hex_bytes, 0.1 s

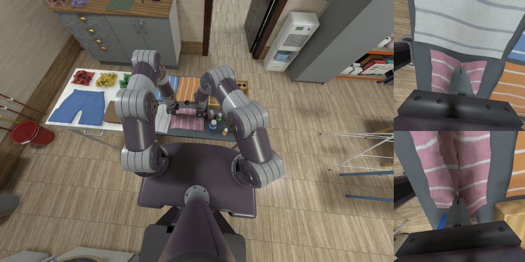R 22 819 429, 0 100 0, 8 0 100, 2. L -160 818 449, 0 100 1, 10 -1 99, 2. Base. Camera 1710, 0 93 36, 100 0 0

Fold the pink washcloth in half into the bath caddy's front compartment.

805802761800800800FCB8027FE75C800800800F99800800800
